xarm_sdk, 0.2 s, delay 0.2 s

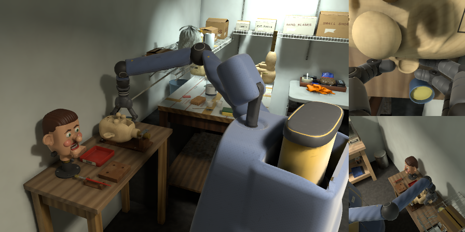R 917 -230 75, 0 0 -100, 96 29 0, 38, tips 0 -32 159, 15 31 160, -15 26 160. Base. Camera -249 813 813, 55 -73 -41, -79 -62 3
arm.set_servo_cartesian([917.0, -229.6, 75.0, -179.9, 0.1, 106.6])
arm.set_gripper_position(212)
arm.move_thumb(0.0, -32.4, 159.2)
arm.move_index(15.2, 30.5, 160.0)
arm.move_middle(-15.2, 25.8, 159.5)
base.move(0.0, 0.0, 0.0)

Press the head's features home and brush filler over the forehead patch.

arm.set_servo_cartesian([915.8, -222.6, 75.2, -179.9, 0.0, 106.1])
arm.set_gripper_position(136)
arm.move_thumb(0.0, -28.5, 157.8)
arm.move_index(15.2, 28.2, 159.8)
arm.move_middle(-15.2, 25.5, 159.4)
